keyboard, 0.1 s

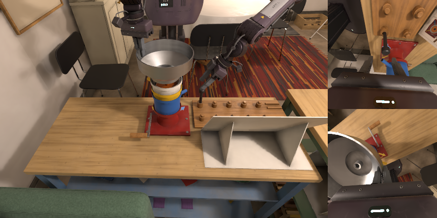R -105 347 668, 4 100 -1, -90 4 43, 5. L 166 536 710, -57 82 3, -4 0 -100, 55. Base. Camera 691, -3 70 71, 100 4 0

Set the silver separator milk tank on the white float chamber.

R> x5
